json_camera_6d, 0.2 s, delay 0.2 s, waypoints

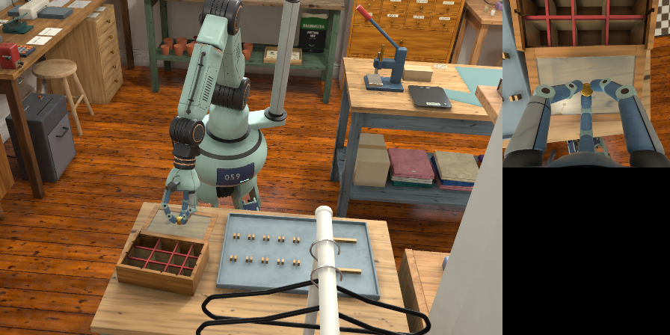R -201 144 1412, -11 97 22, -75 -23 62, 13, tips 0 -14 145, 13 8 146, -12 7 145. Base. Camera 988, 3 -83 -56
{"arm": {"position": [-0.201, 0.144, 1.412], "rotation": [-0.653, 0.097, -0.751, -0.749, -0.230, 0.621], "gripper": 0.013, "thumb": [0.000, -0.014, 0.145], "index": [0.013, 0.008, 0.146], "middle": [-0.012, 0.007, 0.145]}, "base": [0.000, 0.000, 0.000]}

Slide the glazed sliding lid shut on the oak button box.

{"arm": {"position": [-0.202, 0.146, 1.405], "rotation": [-0.664, 0.091, -0.742, -0.738, -0.236, 0.632], "gripper": 0.000, "thumb": [0.000, 0.002, 0.137], "index": [-0.010, -0.004, 0.131], "middle": [0.010, -0.004, 0.131]}, "base": [0.000, 0.000, 0.000]}
